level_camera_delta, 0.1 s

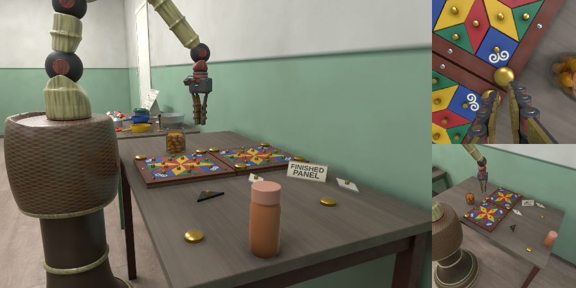R -65 206 1315, 0 100 0, -81 0 58, 13. Base. Camera 371, 0 23 97, 100 0 0

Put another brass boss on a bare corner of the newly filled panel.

R499500502500500500500 B502493500
